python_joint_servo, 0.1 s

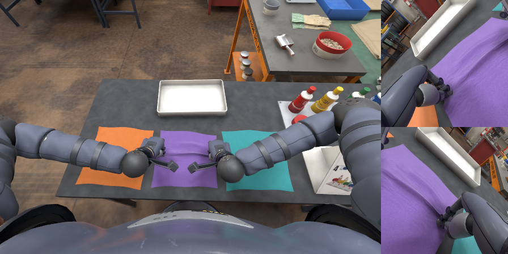R joints 65 31 -123 126 7 -83 114, 345 -86 863, 0 0 -100, 100 7 0, 0, tips 12 47 120, 22 42 123, 5 58 123, -10 43 56, -22 42 51. L joints 60 43 -117 127 3 -74 101, 356 120 865, 0 0 -100, -99 17 0, 0, tips 15 -51 123, 24 -49 125, 6 -55 125, -10 -40 66, -21 -39 60. Torso joints 810. Base. Head 0 60. Camera 116 0 1504, 50 0 -87, 0 -100 0
right.servo_j([1.136, 0.548, -2.155, 2.198, 0.123, -1.449, 1.998])
right.gripper.move(0.000)
right.move_thumb(0.012, 0.047, 0.120)
right.move_index(0.022, 0.042, 0.123)
right.move_middle(0.005, 0.058, 0.123)
right.move_ring(-0.010, 0.043, 0.056)
right.move_little(-0.022, 0.042, 0.051)
left.servo_j([1.050, 0.756, -2.034, 2.221, 0.047, -1.291, 1.758])
left.gripper.move(0.000)
left.move_thumb(0.015, -0.051, 0.123)
left.move_index(0.024, -0.049, 0.125)
left.move_middle(0.006, -0.055, 0.125)
left.move_ring(-0.010, -0.040, 0.066)
left.move_little(-0.021, -0.039, 0.060)
torso.move(0.810)
base.move(0.000, 0.000, 0.000)
head.move(-0.001, 1.049)

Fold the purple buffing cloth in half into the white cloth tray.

right.servo_j([1.136, 0.548, -2.155, 2.196, 0.124, -1.447, 1.997])
right.move_thumb(0.019, 0.068, 0.109)
right.move_index(0.018, 0.031, 0.117)
right.move_middle(0.005, 0.047, 0.118)
right.move_little(-0.021, 0.041, 0.051)
left.servo_j([1.047, 0.754, -2.035, 2.214, 0.047, -1.286, 1.760])
left.move_thumb(0.015, -0.047, 0.124)
left.move_index(0.023, -0.047, 0.125)
left.move_middle(0.006, -0.048, 0.125)
head.move(-0.001, 1.047)
